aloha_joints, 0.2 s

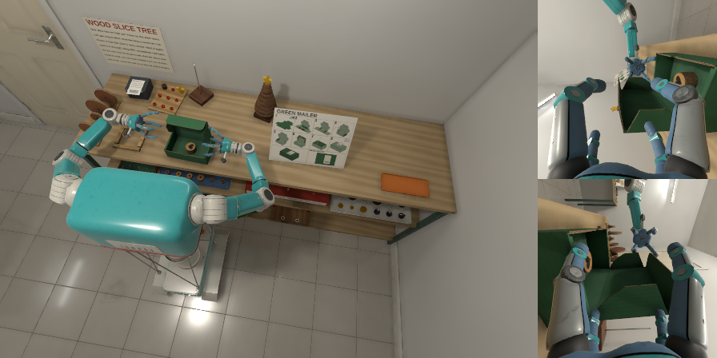R joints 27 38 -29 83 138 -60 -47, 472 -131 930, 9 100 4, 69 -9 71, 126, tips 0 -72 124, 73 0 123, 0 73 123, -73 0 123. L joints 38 43 -30 88 134 -64 -33, 472 123 1003, -6 -99 -9, -68 11 -72, 108, tips 0 49 124, 46 0 123, 0 -72 123, -46 0 123. Torso joints 440. Base. Camera -318 -480 2176, 45 1 -90, 12 -99 5
[0.658, 0.751, -0.517, 1.531, 2.332, -1.124, -0.575, 0.85, 0.000, 0.049, 0.124, 0.046, 0.000, 0.123, 0.000, -0.072, 0.123, -0.046, 0.000, 0.123, 0.467, 0.658, -0.499, 1.453, 2.403, -1.041, -0.822, 1.00, 0.000, -0.072, 0.124, 0.073, 0.000, 0.123, 0.000, 0.073, 0.123, -0.073, 0.000, 0.123, 0.440, 0.000, 0.000, 0.000]

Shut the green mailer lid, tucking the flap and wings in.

[0.781, 0.762, -0.571, 1.434, 2.338, -1.126, -0.360, 0.80, 0.000, 0.045, 0.124, 0.040, 0.000, 0.123, 0.000, -0.066, 0.125, -0.040, 0.000, 0.123, 0.458, 0.655, -0.513, 1.429, 2.383, -1.043, -0.832, 1.00, 0.000, -0.096, 0.109, 0.072, 0.000, 0.123, 0.000, 0.073, 0.123, -0.101, 0.000, 0.104, 0.439, 0.000, 0.000, 0.000]
